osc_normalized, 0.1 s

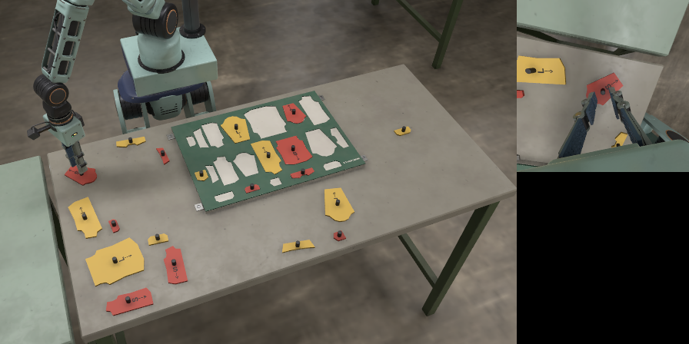R 277 -329 43, 0 0 -100, -89 -45 0, 30. Base. Camera 1439 -222 1222, -61 24 -76, 35 93 2

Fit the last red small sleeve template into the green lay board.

[-0.003, -0.002, -0.014, 0.000, 0.000, 0.000, 0.57, 0.000, 0.000, 0.000]
